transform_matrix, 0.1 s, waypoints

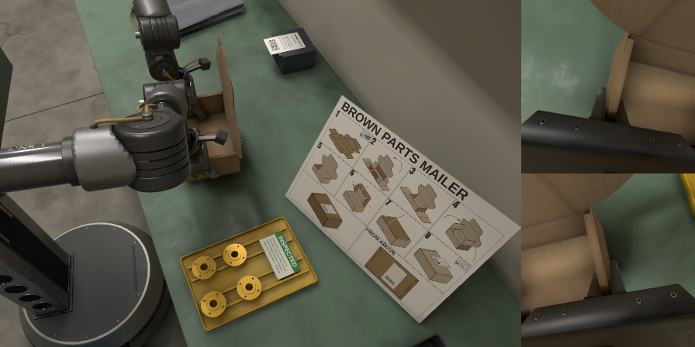R 537 -67 40, 35 0 -94, 0 -100 0, 9. L 537 143 40, 34 1 -94, 0 -100 -1, 9. Base. Camera 521 -661 899, 13 54 -83, 97 -23 0
right matrix: 0.939 -0.001 0.345 0.537 -0.002 -1.000 0.002 -0.067 0.345 -0.003 -0.939 0.040; gripper: 0.009
left matrix: 0.941 -0.001 0.339 0.537 -0.003 -1.000 0.006 0.143 0.339 -0.006 -0.941 0.040; gripper: 0.009
base: 0.000 0.000 0.000

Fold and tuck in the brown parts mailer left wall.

right matrix: 0.940 -0.005 0.342 0.535 -0.005 -1.000 0.000 -0.066 0.342 -0.002 -0.940 0.040; gripper: 0.000
left matrix: 0.940 -0.007 0.342 0.535 -0.005 -1.000 -0.007 0.143 0.342 0.005 -0.940 0.042; gripper: 0.000
base: 0.000 0.000 -0.001
